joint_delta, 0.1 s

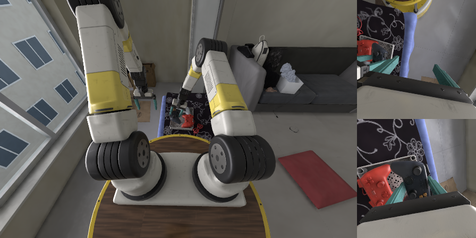R joints -9 67 1 87 19 23 -4, 642 43 118, 2 30 -95, 7 95 30, 69. L joints 2 39 -9 110 -6 29 -4, 566 234 260, 0 0 -100, 0 100 0, 110. Camera -55 2 840, 67 1 -75, 2 -100 0

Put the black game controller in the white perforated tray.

R501521502484499495498490
